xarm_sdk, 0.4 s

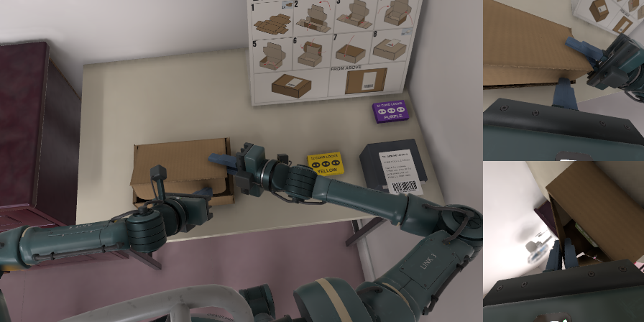R 463 -130 890, 61 73 -31, -50 5 -86, 7. L 393 -91 894, 41 -56 -72, -45 -81 37, 0. Base. Camera 116 -96 1709, 37 -10 -92, -30 -95 -1
right.set_servo_cartesian([462.5, -130.3, 890.4, -109.5, 23.5, -47.9])
right.set_gripper_position(55)
left.set_servo_cartesian([393.1, -90.8, 893.9, 152.5, -35.6, -11.9])
left.set_gripper_position(0)
base.move(0.0, 0.0, 0.0)

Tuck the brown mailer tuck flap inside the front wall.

right.set_servo_cartesian([455.6, -128.4, 878.6, -105.3, 18.1, -45.8])
right.set_gripper_position(32)
left.set_servo_cartesian([392.0, -90.0, 883.5, 153.0, -35.8, -11.7])
left.set_gripper_position(4)
base.move(-0.2, 0.1, 0.0)
